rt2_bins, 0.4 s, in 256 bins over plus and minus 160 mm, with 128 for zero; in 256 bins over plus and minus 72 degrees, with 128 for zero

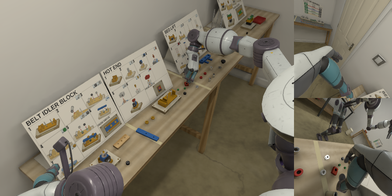R 606 -739 50, 30 15 -94, -42 91 0, 29, tips 24 24 133, 25 93 135, 9 55 93. L 697 343 425, 66 -44 -61, -42 -89 19, 119, tips 21 14 152, 30 -130 154, 6 -130 154. Base. Camera 294 543 1017, 31 -69 -65, -91 -41 0

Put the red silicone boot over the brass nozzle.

0 128 126 117 128 128 130 206 128 132 128 128 124 129 128 128 128 128 128 128 128 128 128 0 128 128 128 128 128 128 128 128 128 128 128 128
